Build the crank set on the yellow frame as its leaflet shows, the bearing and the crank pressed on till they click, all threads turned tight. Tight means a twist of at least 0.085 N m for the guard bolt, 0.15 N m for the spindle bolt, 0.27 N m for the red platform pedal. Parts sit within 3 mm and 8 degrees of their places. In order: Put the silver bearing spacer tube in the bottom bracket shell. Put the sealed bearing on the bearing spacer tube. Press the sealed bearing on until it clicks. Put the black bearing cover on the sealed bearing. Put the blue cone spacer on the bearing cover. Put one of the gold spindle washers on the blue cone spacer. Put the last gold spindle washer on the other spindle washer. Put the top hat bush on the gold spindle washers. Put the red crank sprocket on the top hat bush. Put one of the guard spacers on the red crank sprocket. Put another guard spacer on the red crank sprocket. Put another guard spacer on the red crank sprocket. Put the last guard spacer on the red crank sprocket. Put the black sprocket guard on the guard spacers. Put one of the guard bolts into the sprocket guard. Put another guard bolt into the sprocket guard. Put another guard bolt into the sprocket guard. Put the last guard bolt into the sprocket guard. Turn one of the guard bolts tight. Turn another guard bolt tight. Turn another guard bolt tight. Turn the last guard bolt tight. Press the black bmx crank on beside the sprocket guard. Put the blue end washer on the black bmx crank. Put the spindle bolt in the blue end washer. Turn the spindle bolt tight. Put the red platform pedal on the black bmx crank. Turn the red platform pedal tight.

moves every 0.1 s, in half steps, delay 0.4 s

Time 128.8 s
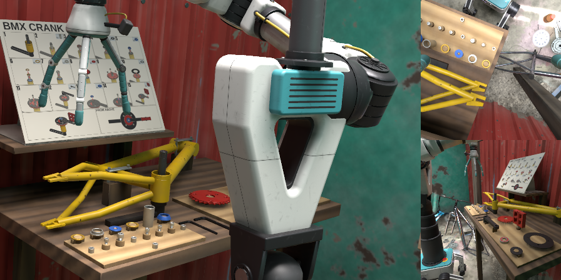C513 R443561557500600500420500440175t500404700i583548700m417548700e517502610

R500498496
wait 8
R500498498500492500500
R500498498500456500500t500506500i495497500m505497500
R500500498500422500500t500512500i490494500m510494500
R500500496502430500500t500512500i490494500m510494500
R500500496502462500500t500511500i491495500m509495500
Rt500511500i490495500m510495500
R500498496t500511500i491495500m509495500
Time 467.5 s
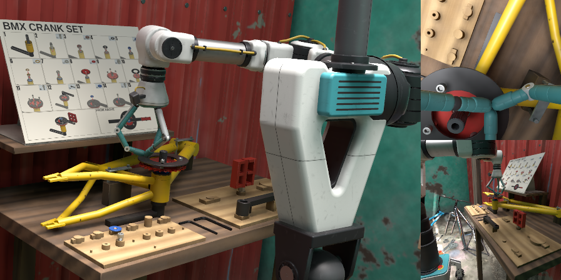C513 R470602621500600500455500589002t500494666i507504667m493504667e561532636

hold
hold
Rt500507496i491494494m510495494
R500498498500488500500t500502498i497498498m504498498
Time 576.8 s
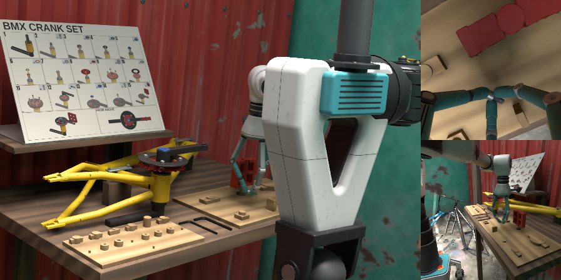C513 R538621653499600500598501482006t500492699i509506699m492506699e628538633

R500434496
R500434496
R500434498498504500500
R500434498494526502500
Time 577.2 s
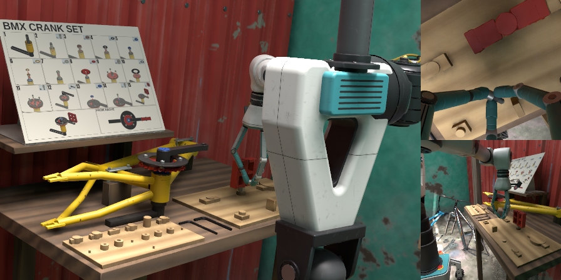C513 R538613652499600500598501482006t500492699i509506699m492506699e628535633

R500434500488554507500i489491495m512489494e514478493
R502434500480582509500e523476489
R502434500473602512500
R498436498468610510500
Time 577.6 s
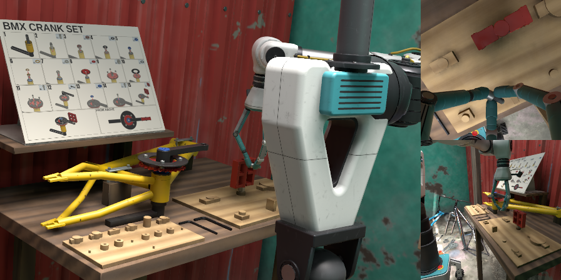C513 R538600652499600499597501477006t500492699i509506699m492506699e628531633

R494438496464614506500
R486442493460612500500
R477446487454612497500e506488498
R465454482452610493500e498484502
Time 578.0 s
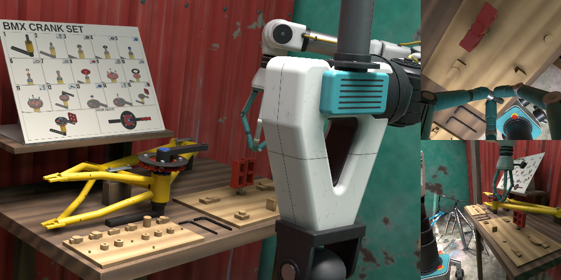C513 R537589652488599488568499427006t500492699i509505699m491505699e632528631

R459464476447608491500
R454474472445606487500
R452480473441604483500
R450486473437600477500e488498507
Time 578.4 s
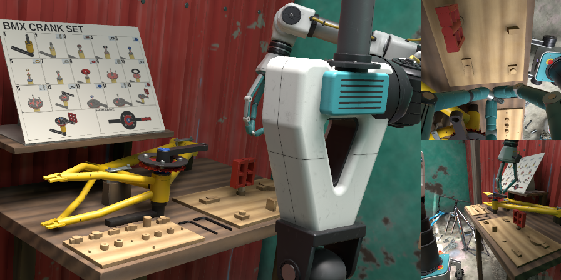C513 R533579650475593474505475403006t500492699i509505699m491505699e633525630

R448490473433598476500e492496506
R448492471430594472500
R448494471428592470500
R448492471424586466500
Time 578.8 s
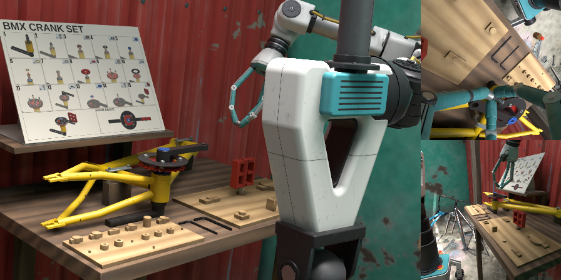C513 R524575644463585462445447435006t500492699i509505699m491505699e632525631

R448494471422584462500e486500507
R448494469420580460500e484498507
R448494469418576456500e484498509
R448496469413570455500e476502509
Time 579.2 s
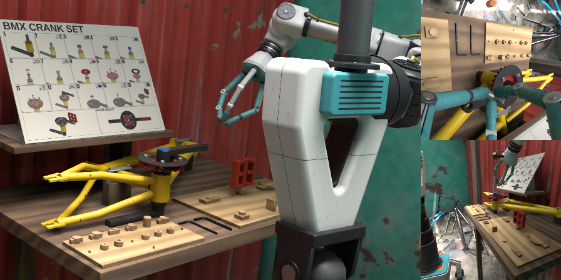C513 R515574640454575452417444494006t500492699i509505699m491505699e630524632

R448492471411566453500e480508509
R448492469409562451500e477530511
R448496469409558449500e483556511
R446502471407552445500e481580511
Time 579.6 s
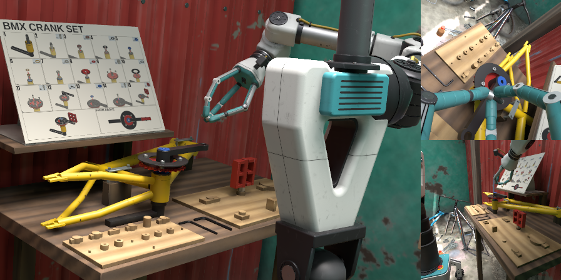C513 R503572633444558441422487562006t500492699i509505699m491505699e625524634

R448504471405546445500e476590509
R450514469403542443500e476598505
R454526472403536443500e478602499
R461542476411528449500e478602493
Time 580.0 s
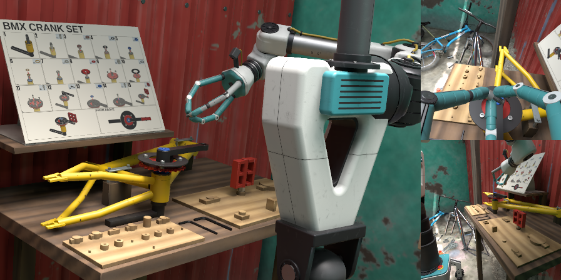C513 R494570629437544435450542576006t500492699i509505699m491505699e622528635

R471550482426522458500e481594489
R481554485454512472500e487580487
R491552490479506487500e489562489
R496540494i489490495e495542490
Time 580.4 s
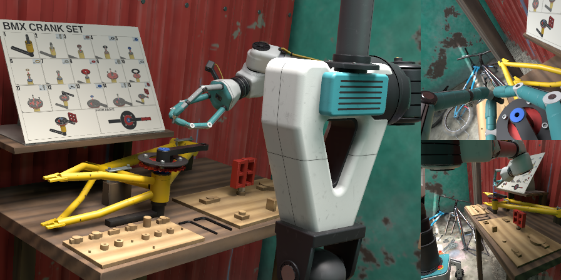C513 R484573623433524430495593536006t500492699i509505699m491505699e616549636

R498528496
R500516496
R500510496
hold
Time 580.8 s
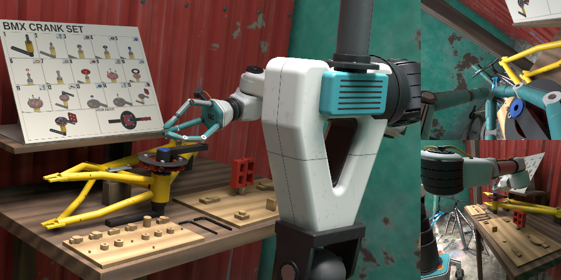C513 R482583622431518429508598516006t500492699i509505699m491505699e614561634

hold
hold
R498498498
R496500496
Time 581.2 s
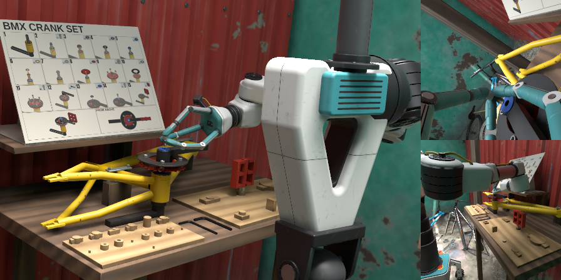C513 R482585621431518429508598517006t500492699i509505699m491505699e614562634

R496502496
hold
R500504496
R500504496
R500504498
R500504498
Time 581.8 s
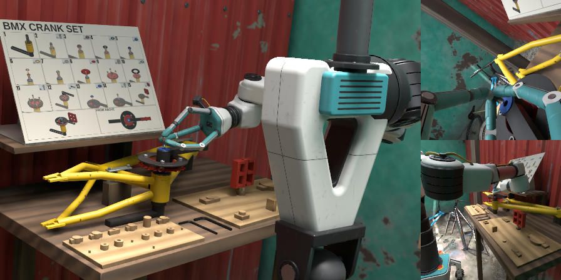C513 R481586621431518429508598517006t500492699i509505699m491505699e614563634

R500504498
R500504496
hold
hold
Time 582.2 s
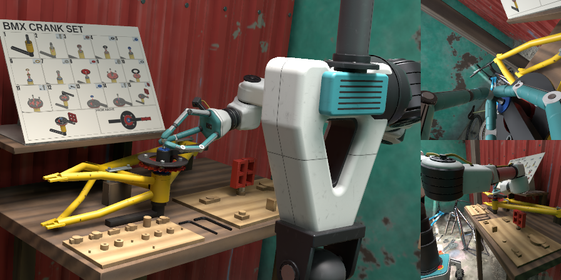C513 R481587621431518429508598517006t500492699i509505699m491505699e614563634

hold
Rt500508497i492493496m509492496
Rt500503499i497498499m503497499
Rt500499500i501500500m499500500
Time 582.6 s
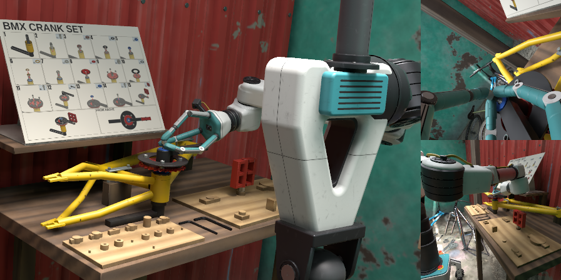C513 R481588621431518429508598517006t500492699i509505699m491505699e613563634

Rt500499500i501501500m499501500
Rt500499500i502501500m499501500
Rt500498500i502501500m498501500
Rt500493500i505502500m495502500
Rt500494500i503502500
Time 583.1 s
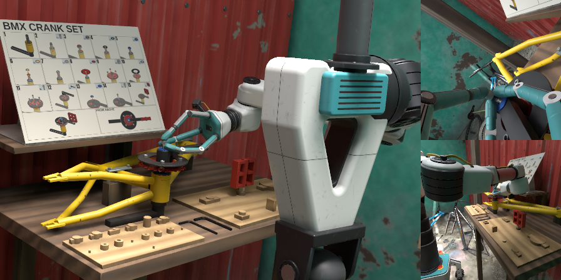C513 R481588621431518429508598517009t500490700i510506699m490506700e613563634

hold
hold
hold
hold
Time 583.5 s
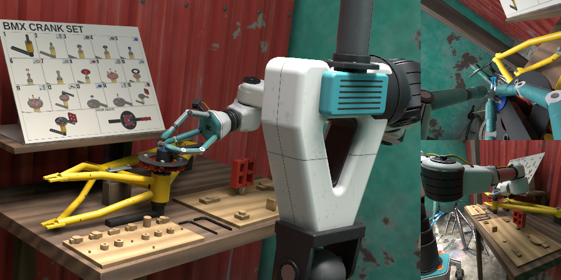C513 R481588621431518429508598517019t500484700i514508699m486508700e613563634

hold
R500496498
R502496500
R502494500
R504492502e506512494
R506490504e504516494
R508488506
R508486508
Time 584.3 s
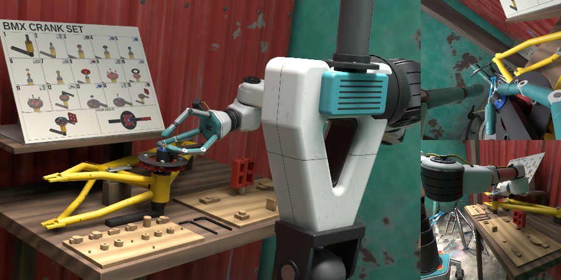C513 R482588622431518429508598517021t500483700i515508699m485508700e614563634

R506482504
R504478500
R502476498
R500476498504500502500
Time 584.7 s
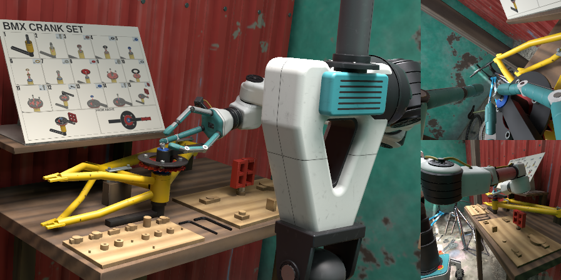C513 R483586623431518430508598517021t500483700i515508699m485508700e614565633

R498472496524496503500
R496470494550490505500
R495466490576480506500
R493464488593470507500
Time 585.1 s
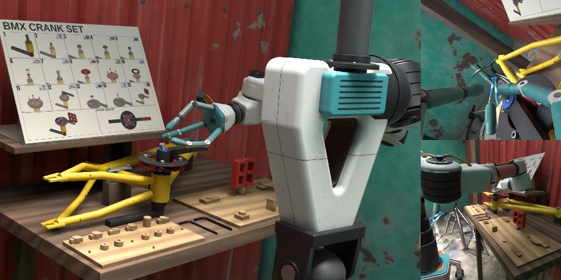C513 R484582624431518430508598517021t500483700i515508699m485508700e615563633

R489464487601460507500
R487466485600452503500e443434523
R483470483596444499500e425432522
R481472479592438493500
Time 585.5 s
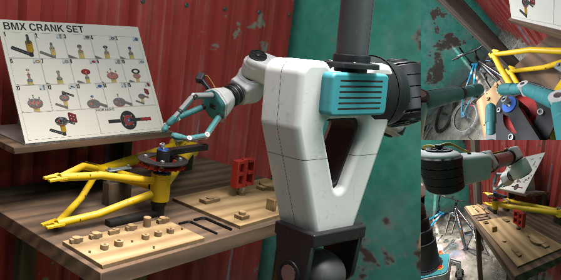C513 R483579623438543435500583555021t500483700i515508699m485508700e613555636

R481480477585432487500
R481486475581426482500e392430508
R483494479575422476500e390428500
R485500483567420472500e389434492
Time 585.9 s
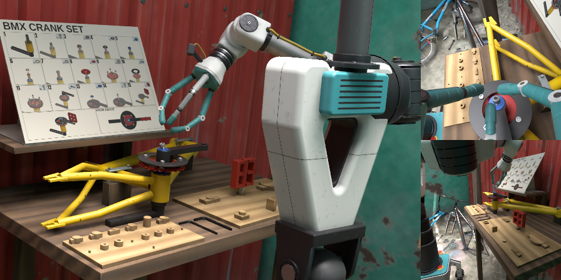C513 R482576622457578454474538589021t500483700i515508699m485509700e601544640

R489502487554428469500e401444485
R491502488545432472500e419430480
R496502492529416482500e453442485
R500502496514394493500e484470493
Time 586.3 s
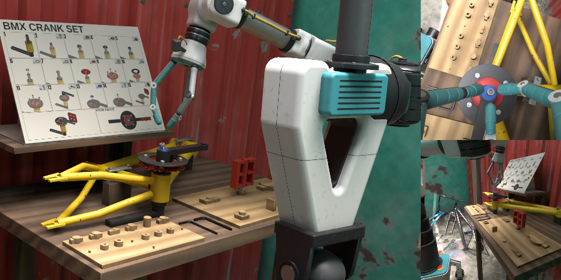C513 R481576620480596479440505580021t500483700i515509699m485509700e585534641

R502502498504378498500
R502502500500370500500
R500502498500368500500
R500502496500368500500e502498500
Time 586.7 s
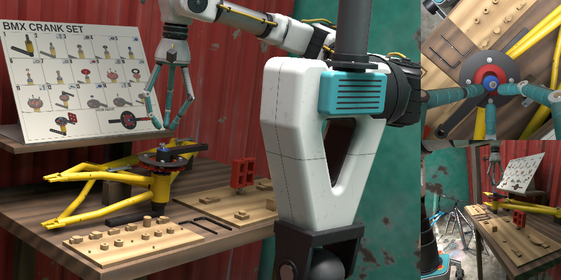C513 R481577620500600500409500541021t500483700i515509699m485509700e570522638

R500502496500370500500e506486500
R500500496500370500500
R500502496500370500500
R500502498500368500500e500514502
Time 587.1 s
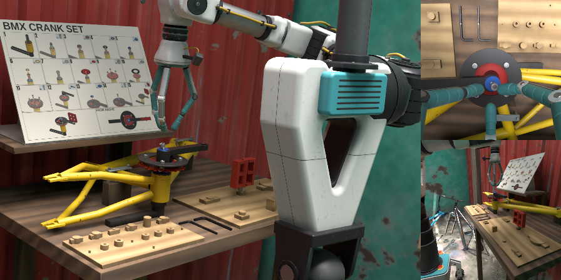C513 R481578621500600500412500453021t500483700i515509699m485509700e569524638

R500500496500368500500
R500500496500368500500
R498502496500370500500e504492500
R498502496500370500500e506486500
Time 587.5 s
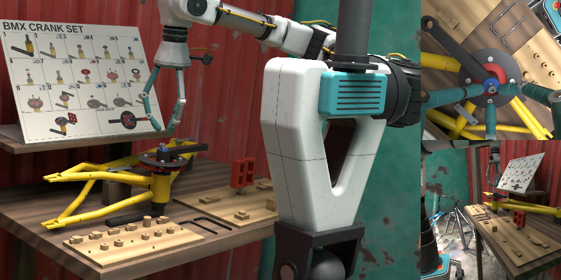C513 R481579621500600500464500407021t500483700i515509699m485509700e569523638

R500500496500370500500
R502500496500368500500
R500502498500368500500e502516502
R500502498500376500500
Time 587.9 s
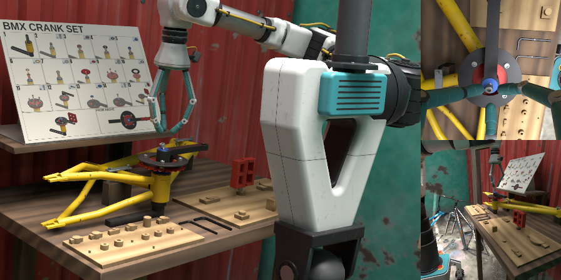C513 R481579621500600500544500410021t500483700i515509699m485509700e569525638

R500500496500414500500
hold
hold
hold
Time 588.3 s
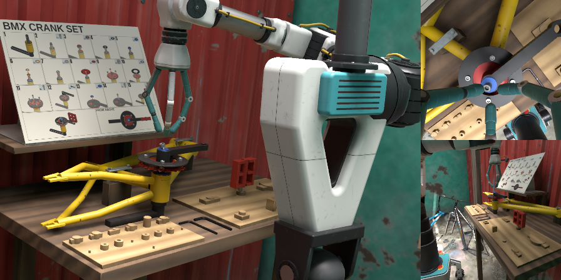C513 R481580621500600500596500471021t500483700i515509699m485509700e569525638

hold
hold
R494508496t500498500i502501500m499501500
R490520495
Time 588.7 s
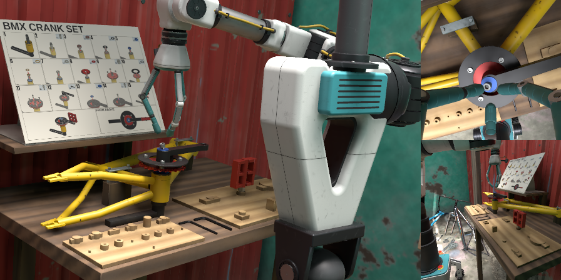C513 R481580621501600500600499498021t500483700i515509699m485509700e569526638

R490530495m499501500
R494530496502500502500
R498526496
R500520496
R500514496
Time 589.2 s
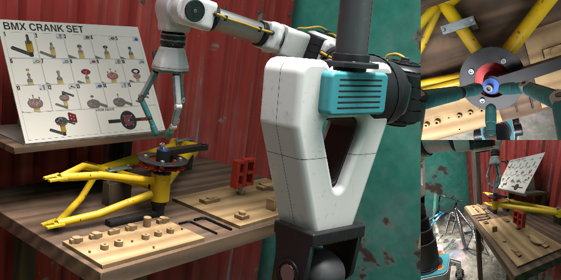C513 R480583620501600500600499498025t500481700i516509699m484509700e568527638

R498510496
R500504498
hold
hold
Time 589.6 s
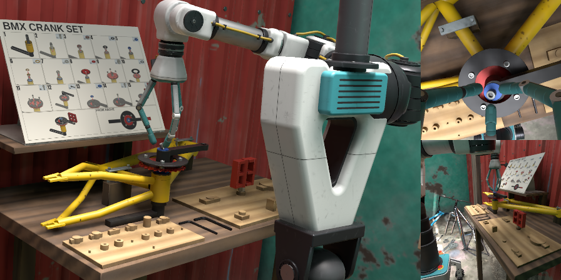C513 R479588620500600501600500498025t500481700i516510699m484510700e568530638

hold
Rt500503500i498499500m503498500
Rt500505500i496498500m505497500
Rt500505500i496498500
Rt500505500i496498500m505497500
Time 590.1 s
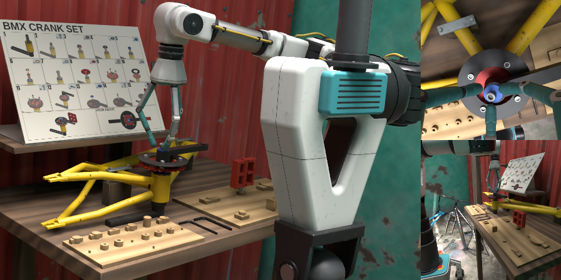C513 R479588620500600501600500498025t500481700i516510699m484510700e568530638

Rt500505500i496498500m505497500
Rt500505500i496498500m505497500
Rt500502499i499499499m502499499
Rt500504498i495497498m506496497
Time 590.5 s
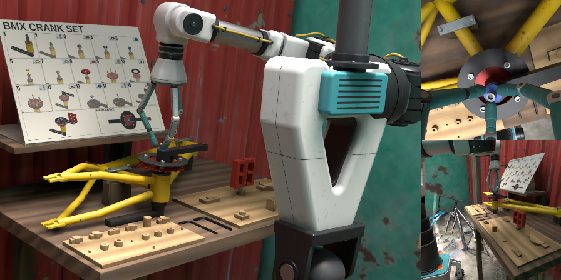C513 R479588620500600501600500498015t500486700i513508699m488507700e568530638

hold
hold
Ri495497498
hold
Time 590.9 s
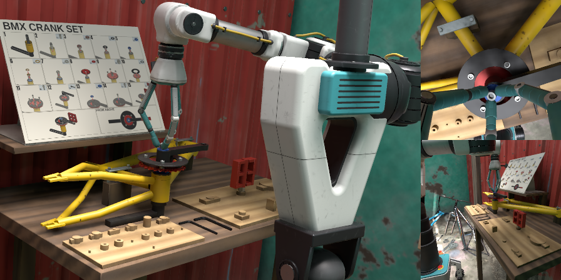C513 R479588620500600501600500498010t500489700i511507699m491506700e568530638

hold
Rt500507498i490495497m511494496
R502498498t500510496i487493495m514492494
R504498500i487492495m515492494
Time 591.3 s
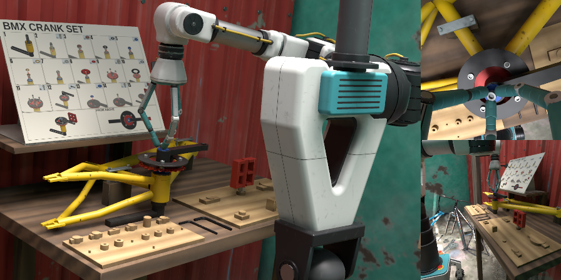C513 R479588620500600501600500498009t500490699i511506699m491505700e568530638

R506498500498500500500
R504498500i486492494
R502498500t500507498i486493494
R502498500i485493494
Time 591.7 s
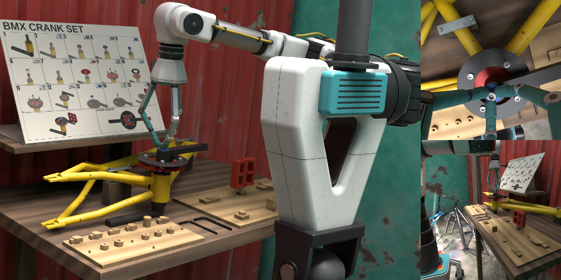C513 R480588620500600501600500498007t500491699i510506699m491505699e568530638

hold
hold
hold
hold
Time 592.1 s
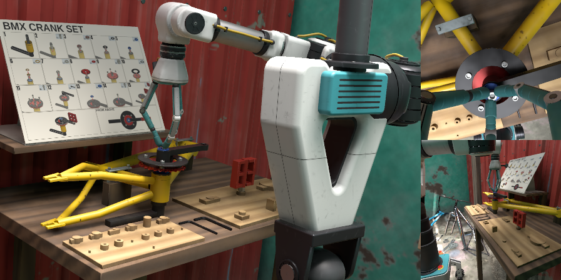C513 R480588621500600499600500498007t500492698i510506699m492505699e569531639

hold
Ri487494495m515494494
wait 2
R500498498502544500500e500492500
R500498498502588498500
R500498500500618498500
R500498500500626500500e502490500
R500498500500628500500i486495494
R502498500502628500500
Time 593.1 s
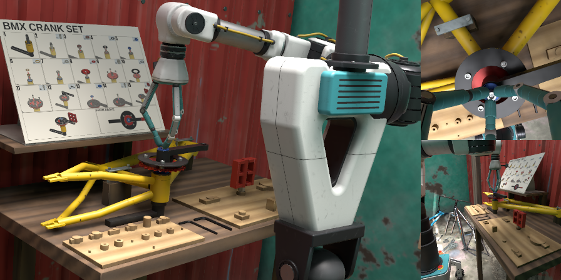C513 R480588621500600500599500484007t500491699i510505699m492505699e569530639

R502498500502628500500
R502498500502628500500e502492500
R502498500500626500500
R502498500500626500500e504486500
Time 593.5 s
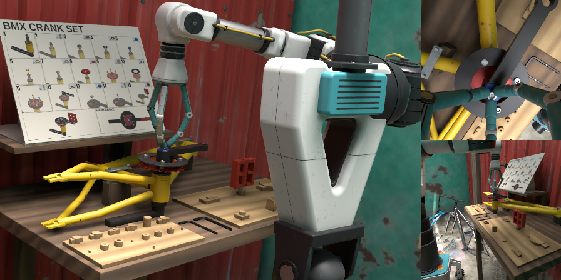C513 R480588621500600500558500419006t500491699i510505699m492505699e570528639

R502498498500628500500
R504498498500628500500
R504498496500628500500t500506498i485495495
R502498496500626500500e506488500
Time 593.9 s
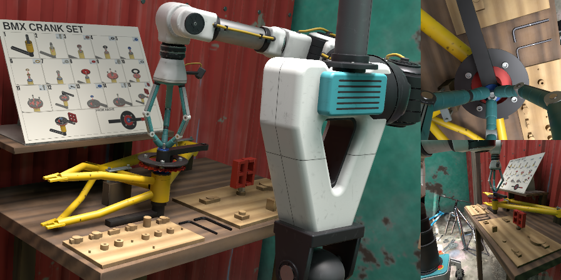C513 R481588621500600500493500400007t500492698i510506699m492505699e570527639

R502498496500626500500
R502498496500626500500
R502500496500628500500i484495494m514491494e504490500
R500500496500628500500
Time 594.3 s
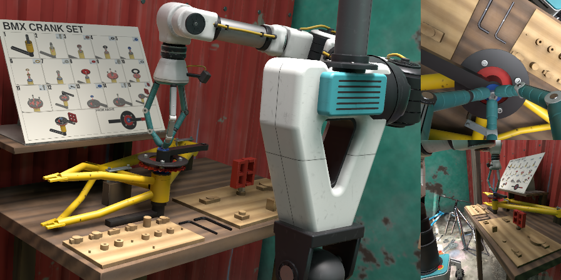C513 R481588622500600500423500436007t500492698i510506699m492506699e571525639

R500498496500628500500
R500498496500628500500e500488498
R500498496500628500500
R500500496500626500500
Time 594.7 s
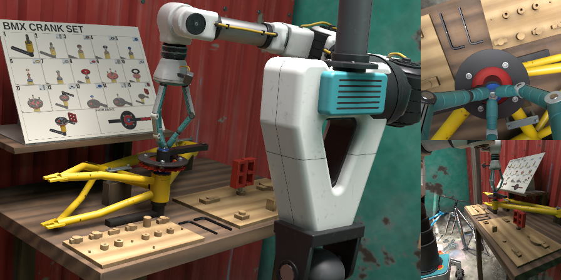C513 R481588621500600500400500510007t500492698i510507699m493506699e571523638

R500500496500626500500e500488498
R498498496500626500500
R498498496500628500500
R498498496500628500500i484494494m514494494
